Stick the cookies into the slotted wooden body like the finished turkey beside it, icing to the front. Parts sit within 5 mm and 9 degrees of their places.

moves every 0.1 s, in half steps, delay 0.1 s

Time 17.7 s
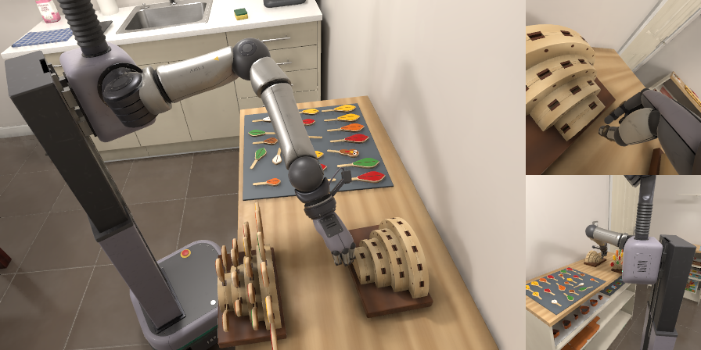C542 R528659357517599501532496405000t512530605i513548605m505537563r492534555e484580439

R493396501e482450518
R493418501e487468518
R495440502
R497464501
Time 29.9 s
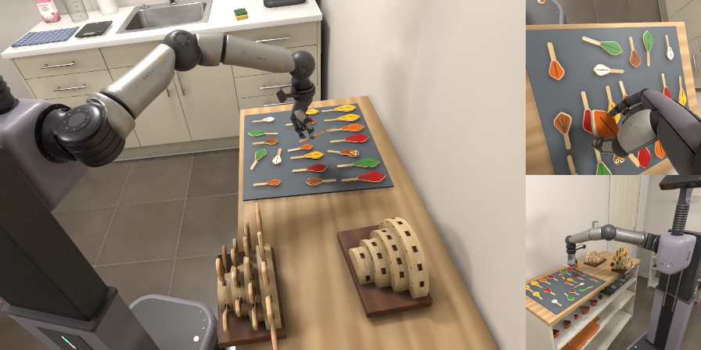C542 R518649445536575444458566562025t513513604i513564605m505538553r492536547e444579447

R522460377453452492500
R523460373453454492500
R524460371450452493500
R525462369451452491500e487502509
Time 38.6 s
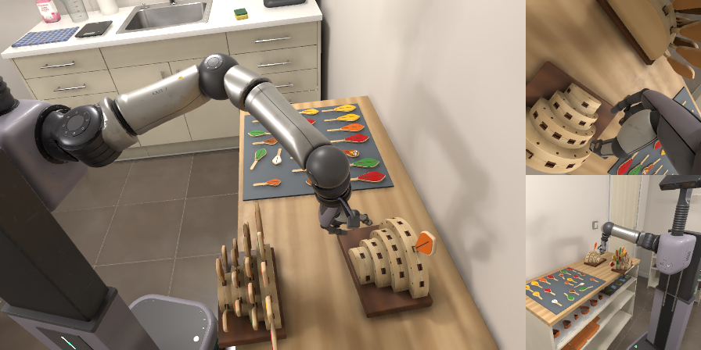C542 R532646364570571509430566529033t513508604i512571605m505536562r492534556e471580409

R488516532536548536500
R490516533533550537500
R490516533531552536500
R490516533529552535500
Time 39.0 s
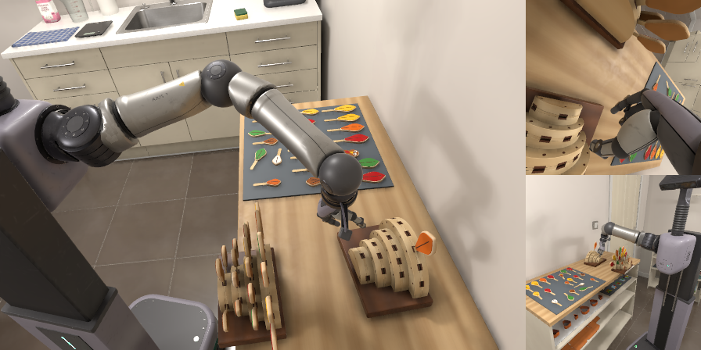C542 R530650369556582507431542559033t513508604i512571605m505536562r492534556e473582404

R490516533528554534500
R491516531525556535500
R495516529521556535500
R495516529519558534500
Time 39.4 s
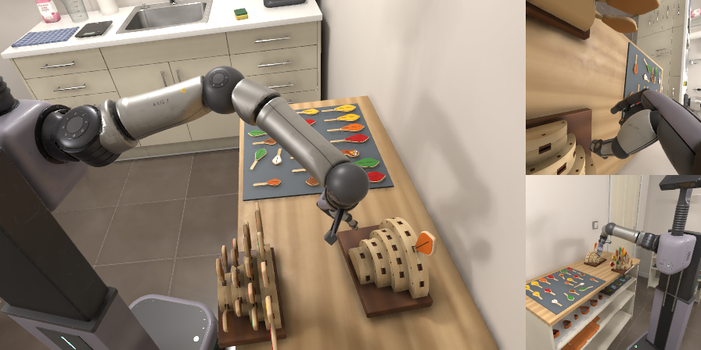C542 R528653374541591505447520582033t513508604i512571605m505536562r492534556e473583400

R495516527517558533500
R495514527515560532500
R496514525512560533500
R495514522508562533500e499494497
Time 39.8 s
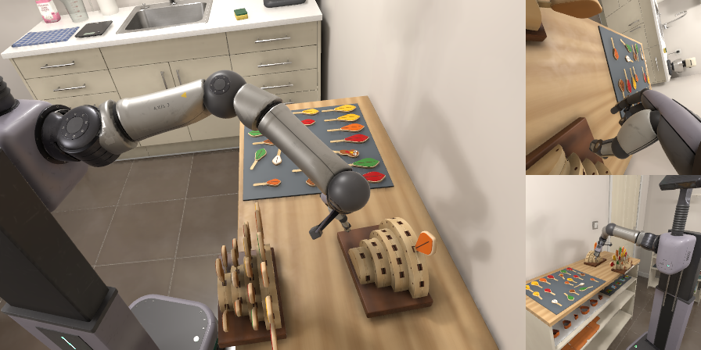C542 R527656379525597503474504596033t513508604i512571605m505536562r492534556e474584399

R496514521506560532500
R496514521504556529500
R497514519501550525500
R498516517499538520500
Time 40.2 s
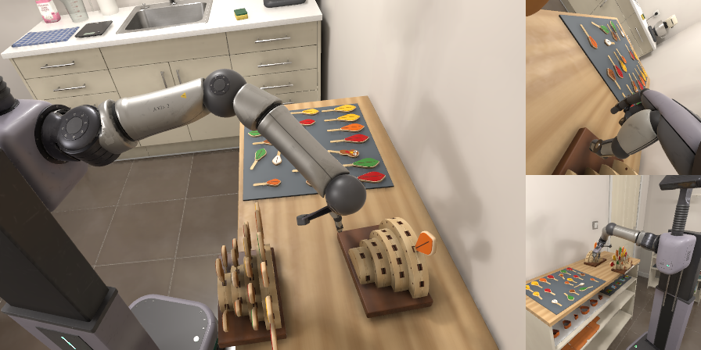C542 R527659382508600501506498600033t513508604i512571605m505536562r492534556e473583400

R497516514500528513500
R497512510500516509500
hold
hold
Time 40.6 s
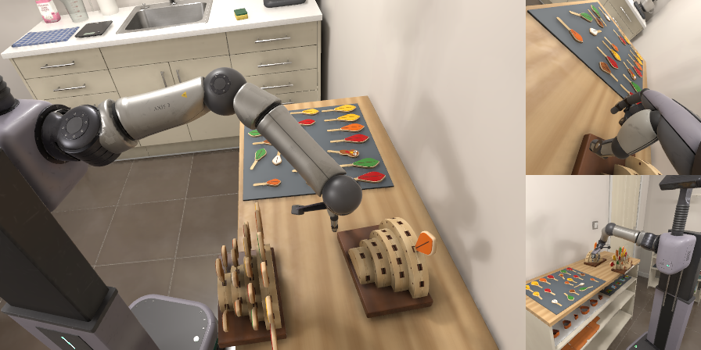C542 R526661384500600500522500598033t513508604i512571605m505536562r492534556e473583401

hold
hold
B503499501
B510496505
B521492510
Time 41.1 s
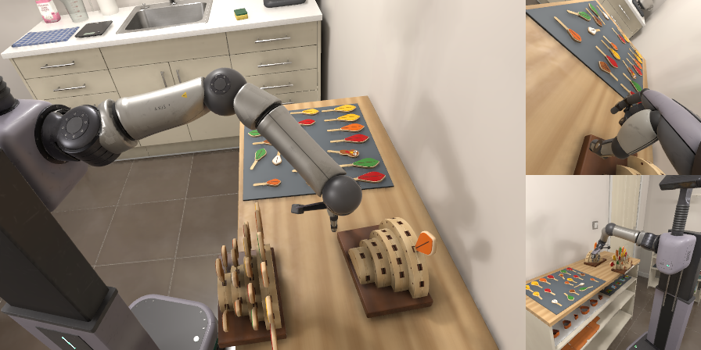C542 R526661384500600501522500598033t513508604i512571605m505536562r492534556e474583403

R501500507498500499500 B532487516
B542483521
B549480526
B556479529
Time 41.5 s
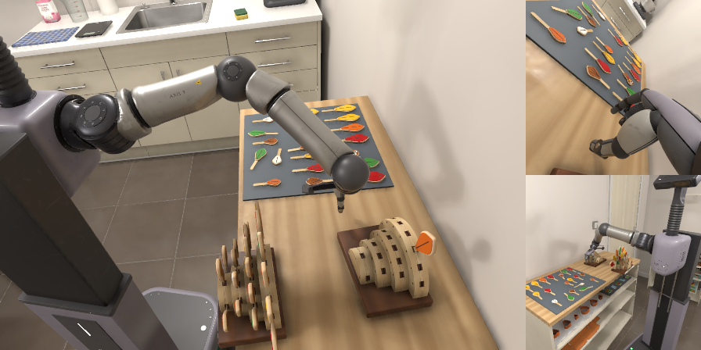C542 R535661406500600500517500599033t513508604i512571605m505536562r492534556e483583424

B560477531
B563476532
B563476532
B561477531
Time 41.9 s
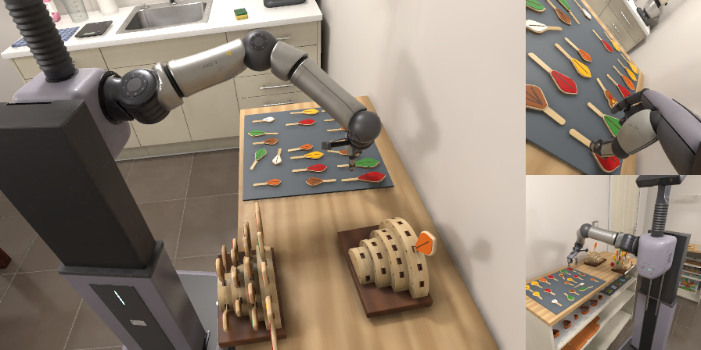C542 R548661444500600500508500600033t513508604i512571605m505536562r492534556e494583458

B557478529
B551480526
B544483522
B534487518
